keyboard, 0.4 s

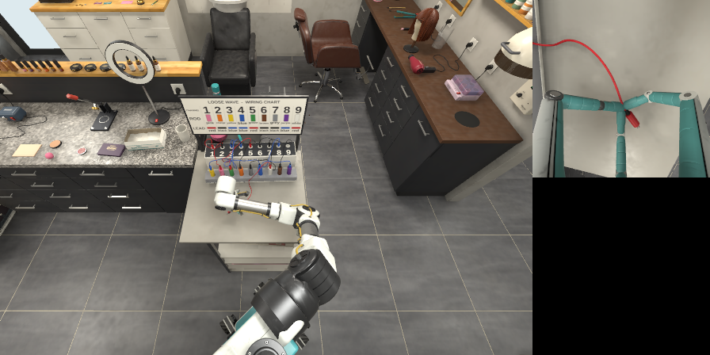R -171 1138 519, 1 100 9, -32 9 -94, 0, tips 0 0 166, 8 6 166, -7 4 166. Base. Head -42 57. Camera 2044, 0 85 53, 100 0 0

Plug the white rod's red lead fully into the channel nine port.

> d44 r52 w40 i14 q9 l2 index 1 1 0
